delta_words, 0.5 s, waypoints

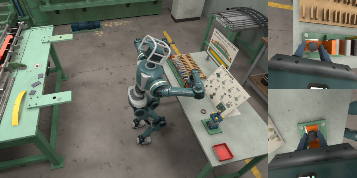R 550 1317 1238, 2 100 0, -96 2 -27, 32. L 432 1313 1770, 46 88 -8, 3 -11 -99, 46. Base. Camera 2229, -1 73 68, 100 1 0

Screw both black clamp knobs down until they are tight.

R down 1 close 32 L right 2 down 4 ccw 19 tipleft 29 B500500500
